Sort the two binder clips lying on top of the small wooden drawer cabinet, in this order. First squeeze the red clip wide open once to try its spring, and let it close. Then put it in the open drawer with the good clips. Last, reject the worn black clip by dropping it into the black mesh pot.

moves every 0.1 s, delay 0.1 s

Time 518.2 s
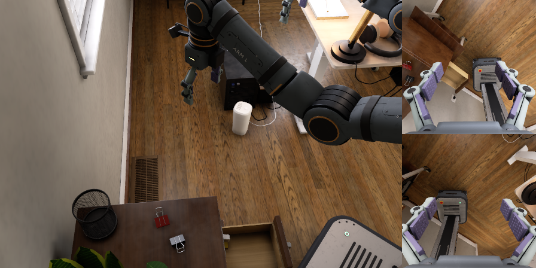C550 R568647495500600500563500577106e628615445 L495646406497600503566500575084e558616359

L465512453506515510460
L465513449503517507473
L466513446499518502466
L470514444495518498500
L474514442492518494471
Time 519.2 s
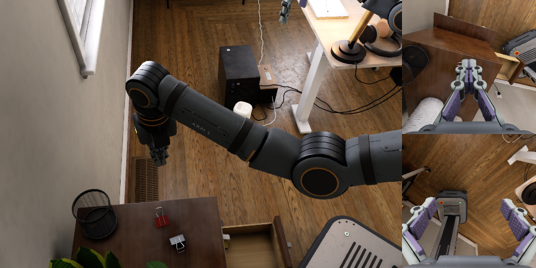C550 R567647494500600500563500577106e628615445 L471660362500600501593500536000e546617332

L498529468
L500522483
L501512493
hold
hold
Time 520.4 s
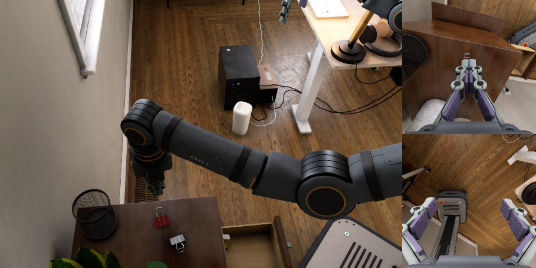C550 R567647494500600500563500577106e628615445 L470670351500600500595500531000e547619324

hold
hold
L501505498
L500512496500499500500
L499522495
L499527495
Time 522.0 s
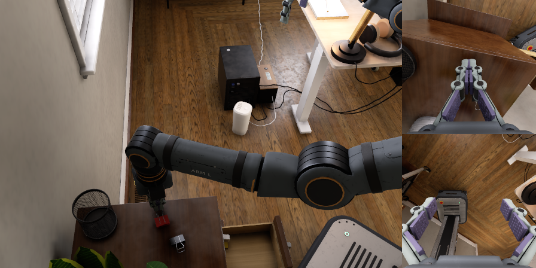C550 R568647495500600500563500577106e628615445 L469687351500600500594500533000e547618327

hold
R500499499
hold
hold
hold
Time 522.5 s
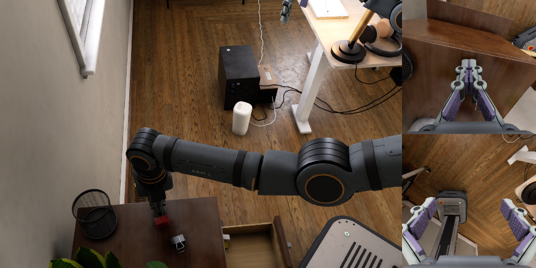C550 R568647494500600500563500577106e628615445 L469688350500600500594500533000e546617328

L503504498
L503499498
L503494498
L503490497
L503487497
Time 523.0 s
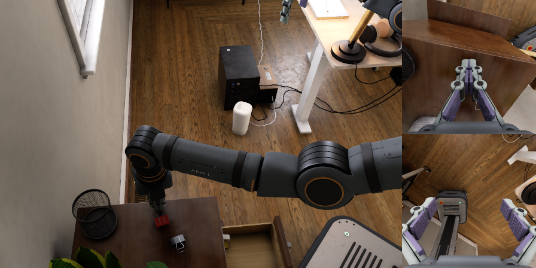C550 R568647495500600500563500577106e628615445 L469686351500600500595500533000e547618328

L503485497
L503484498
L502483497500500500540
L505485492500500500540
L508490484500500500540
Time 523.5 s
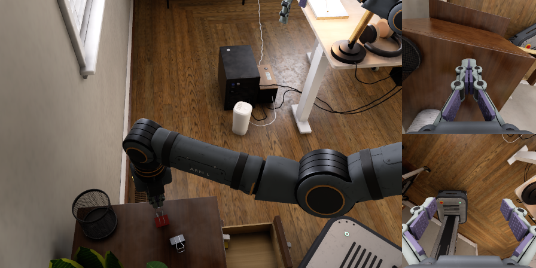C550 R567647494500600500563500577106e628615445 L469680350500600500594500533000e547620325

L510495479500500500540
L510497477500500500540
R501499499 L508498484
L505498491
hold
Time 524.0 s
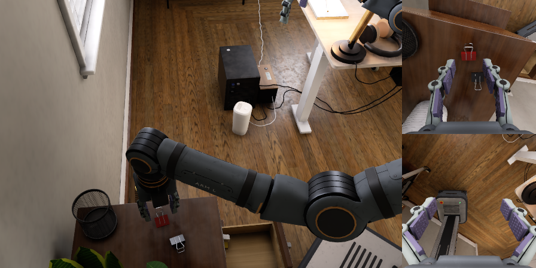C550 R567647494500600500563500577106e628615445 L472678342500600500595500533050e550623316

hold
hold
hold
L502506500
L501512500
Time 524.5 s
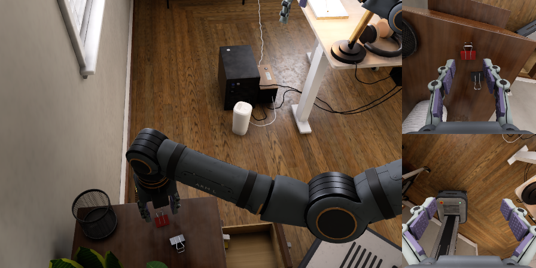C550 R567647494500600500563500577106e628615445 L472678342500600500595500533050e550623316

L501518501
L501518501
L502517502
L502514501
L502509500
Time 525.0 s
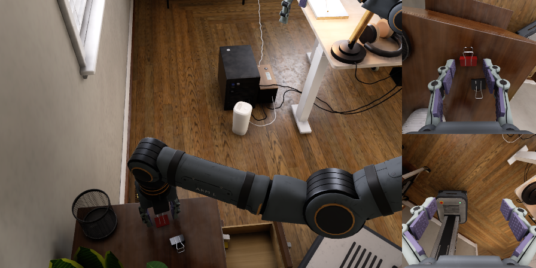C550 R567647494500600500563500577106e628615445 L472686342501600500594499533050e550623318

hold
hold
L502498500500501500476
L502498500
hold
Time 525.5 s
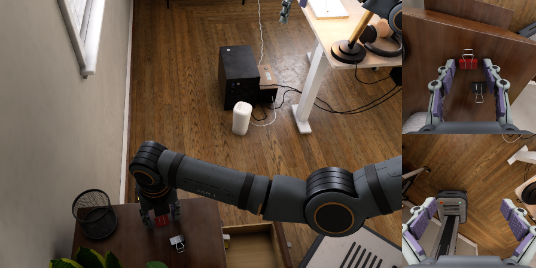C550 R567647494500600500563500577106e628615445 L472688342500600500595500532050e550624319

hold
hold
hold
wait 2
L507489502
L514481504
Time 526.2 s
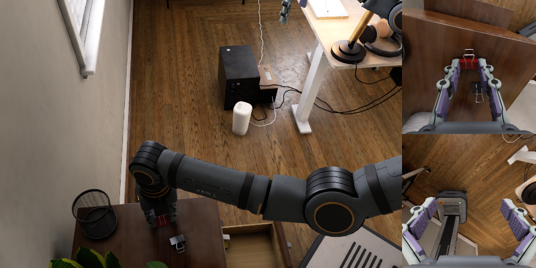C550 R567647494500600500563500577106e628615445 L472688342501600500595500532032e550623319

L530475509
L546477512500502500500
L560483514500504500500
L566489513500506499500
L569494508501507498500
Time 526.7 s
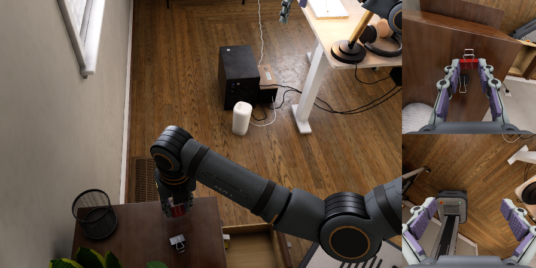C550 R567647494500600500563500577106e628615445 L484680346498600500595502530032e558631309

L569498503501508498500
L569505495501508498500
L567512489500508498500
L562522484500507498500
L556532482500507498500
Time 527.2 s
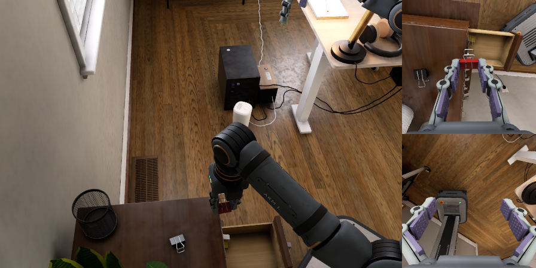C550 R567647494500600500563500577106e628615445 L512680347498600500598502520032e572635291

L547544483500507498500
L537552486500507499500
L526558490
L516559493500503500500
L509553496
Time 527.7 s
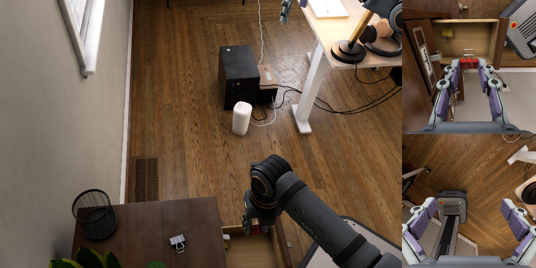C550 R567647494500600500563500577106e628615445 L530698340500600500599500510032e586637280

L506542498
L503525499
hold
hold
hold
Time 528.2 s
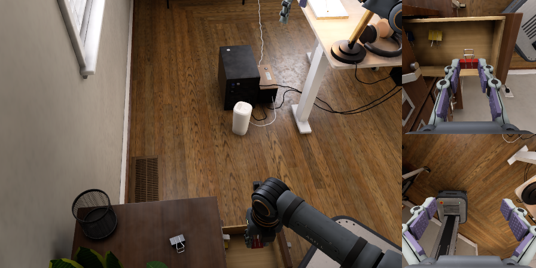C550 R567647494500600500563500577106e628615445 L532715339500600500600500509032e593643286

L501499500
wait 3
L500499500
hold
hold
L500499499
hold
hold
L501499500
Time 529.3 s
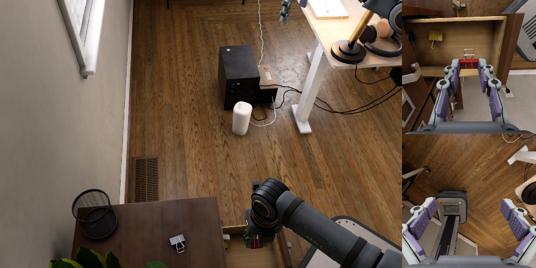C550 R567647494500600500563500577106e628615445 L532715339500600500600500509032e593643287

L501504500
L502513500
L503526499
L503538499
L502543499
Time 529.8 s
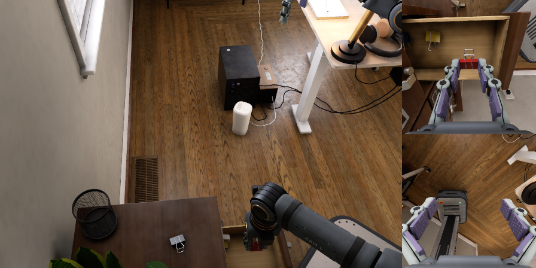C550 R567647494500600500563500577106e628615445 L532720339501600500600499509032e594644289

L502539499
L501528500
hold
L501504500
hold
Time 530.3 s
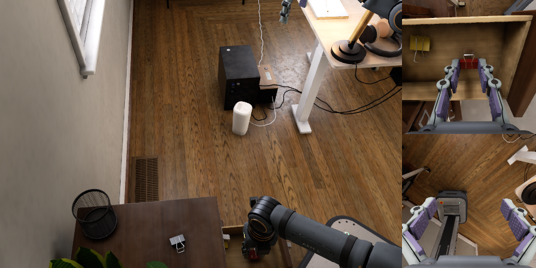C550 R567647494500600500563500577106e628615445 L533734339501600500600500509032e595647296

hold
L501500500
L501503500
L500505500
L500506500
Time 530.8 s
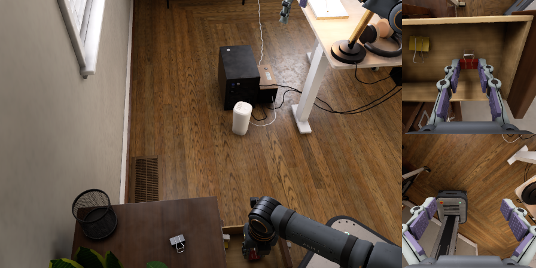C550 R567647494500600500563500577106e628615445 L533734339500600500600500509032e596647296

L501506499
L501506499
L501506499
L501506500
L501499500
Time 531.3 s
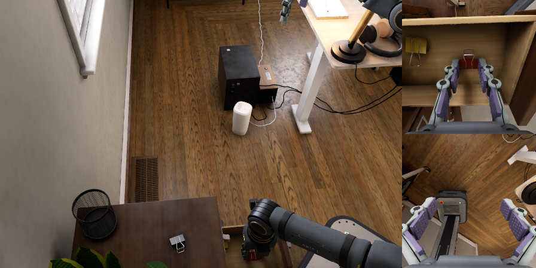C550 R568647494500600500563500577106e628615445 L533737339500600500600500509032e595648297

hold
hold
hold
hold
hold
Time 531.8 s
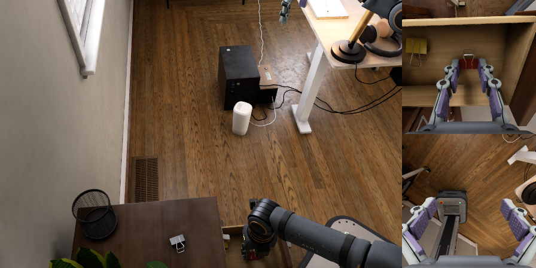C550 R567647494500600500563500577106e628615445 L533737339500600500600500509032e595648297

L501499499500500500513
hold
hold
hold
hold
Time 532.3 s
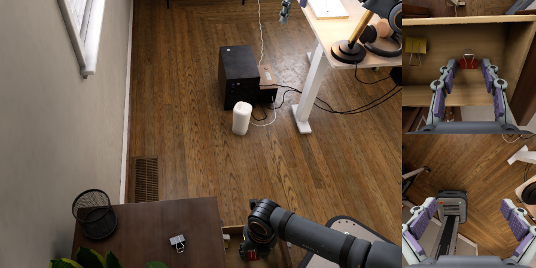C550 R567647494500600500563500577106e628615445 L533737339500600500600500509045e595648297

hold
L500494500
L501483500
L501468500
L501452500
L501441500
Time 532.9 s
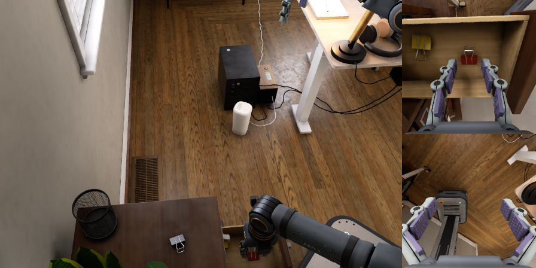C550 R567647494500600500563500577106e628615445 L533730339500600500600500509045e596647295

L501434500
L500432500500499499500
L498431499500498499500
L493432498500496499500
L488433497500494499500
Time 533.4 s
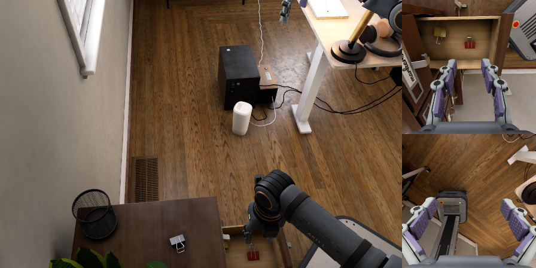C550 R567647494500600500563500577106e628615445 L532706339499600500599501510045e590639281

L479437495500493499500
L467442493500492499500
L456452491500492500504
L446465489500492500500
L439477487500492500506
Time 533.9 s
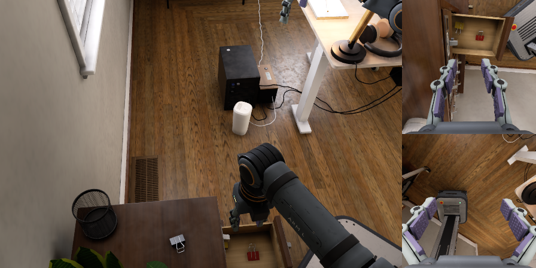C550 R567647494500600500563500577106e628615445 L520680337500600500598500521046e572622272

L435488487500492500500
L435496487500492501500
L436501488500493501500
L443505489500494501500
L454508491
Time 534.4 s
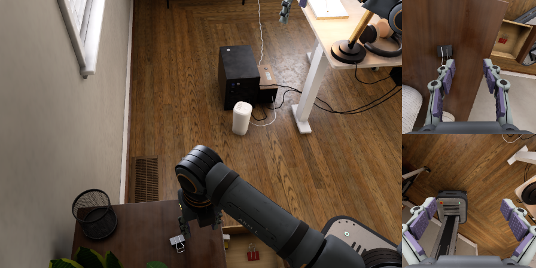C550 R567647494500600500563500577106e628615445 L492676331501600501595499532051e562625286

L469509494
L484506497
hold
hold
hold
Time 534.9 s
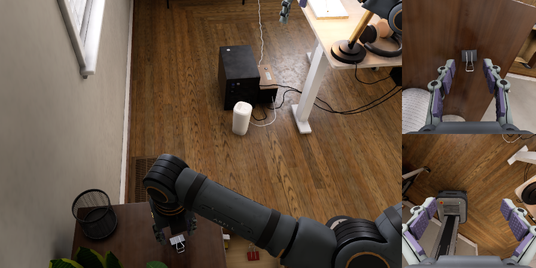C550 R567647494500600500563500577106e628615445 L482679329501600501594499534051e557626297

hold
hold
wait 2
L503499499
hold
hold
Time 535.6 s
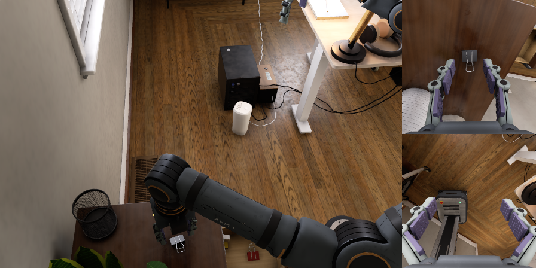C550 R567647494500600500563500577106e628615445 L482679329500600501594500534051e557626297

hold
L502505500
L502511500500499500500
L502516500
L502517500500498501500
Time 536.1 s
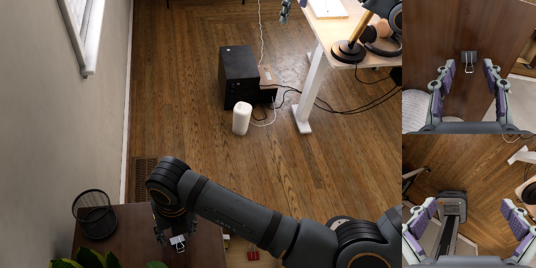C550 R567647494500600500563500577106e628615445 L482682329500600501594500534051e557626297

L502515500
L503513499
hold
L502503500
hold
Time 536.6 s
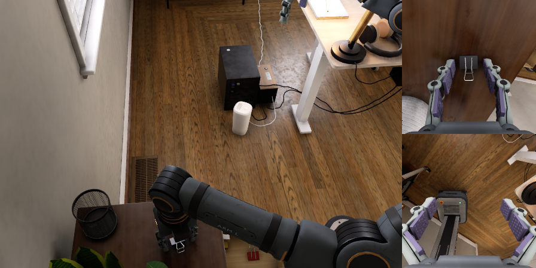C550 R567647494500600500563500577106e628615445 L482688329500600501593500536051e559628298

L501499500500500500476
hold
hold
hold
hold
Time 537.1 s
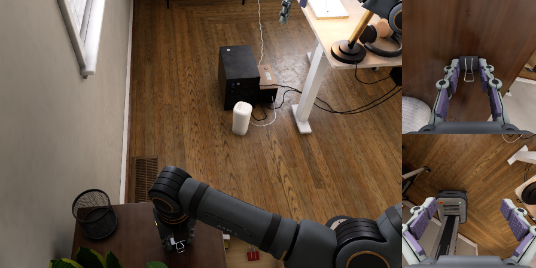C550 R567647494500600500563500577106e628615445 L482688329500600501593500536032e558628298

hold
hold
L502498500500500500494
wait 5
L501488500
L500477500
L498460501501497503500
L495450501502493505500
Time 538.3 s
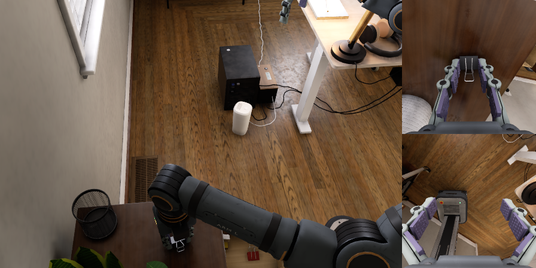C550 R567647494500600500563500577106e628615445 L482685329500600501593500536032e558628298

L490444503504489508500
L483444504505486510500
L473449507506484512500
L464456509506483513500
L455468512506483513500
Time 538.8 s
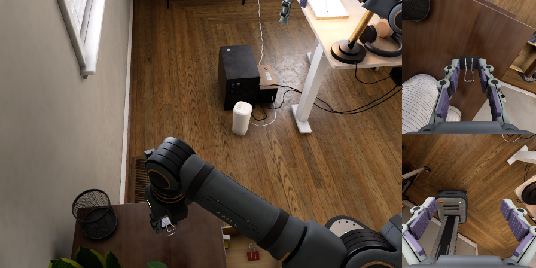C550 R567647494500600500563500577106e628615445 L478666330490599504588507547032e555621291

L450478513505483513500
L447487515505483514500
L445492515505483514500
L444496515505484513500
L445499514504487511500
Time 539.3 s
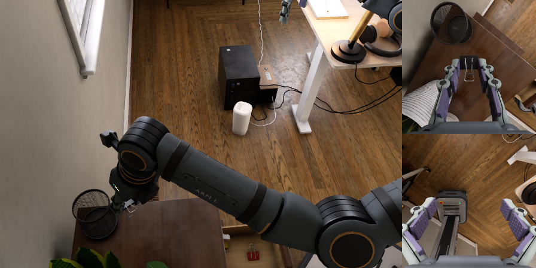C550 R567647494500600500563500577106e628615445 L458656335472596508571516568032e548618305

L454502513502492508500
L465504511
L481503507
L493501504
hold
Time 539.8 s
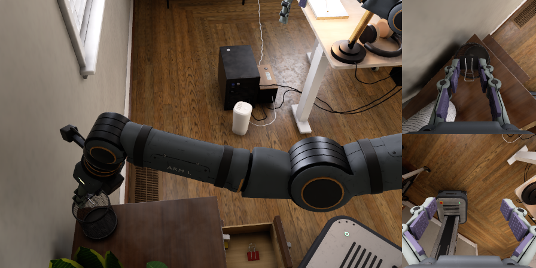C550 R567647494500600500563500577106e628615445 L436657341460592507559519578032e540606322

hold
hold
hold
hold
hold
L504498500
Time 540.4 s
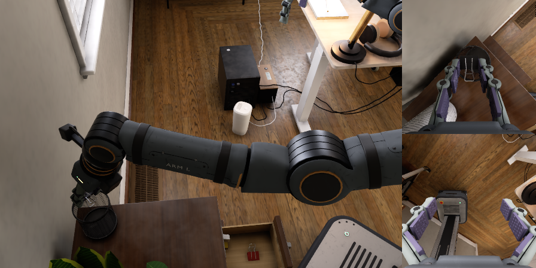C550 R567647494500600500563500577106e628615445 L436657341460591507559520578032e540605323

hold
hold
hold
L503501500
L502504499
L502507499
